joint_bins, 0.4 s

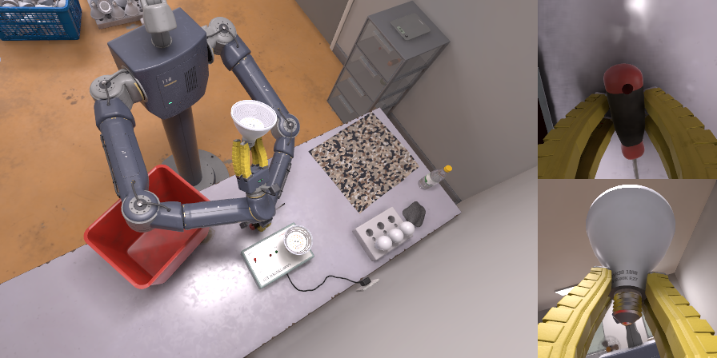R joints 94 25 -97 84 11 124 -101, 523 -64 691, -59 25 77, 1 95 -31, 30. L joints 68 5 -92 64 -136 91 -61, 636 -30 16, 0 0 -100, -100 9 0, 28. Camera 823 -402 1473, -20 35 -91, 68 72 13

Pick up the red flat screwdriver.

128 128 128 128 128 128 128 50 142 148 137 171 134 137 141 0
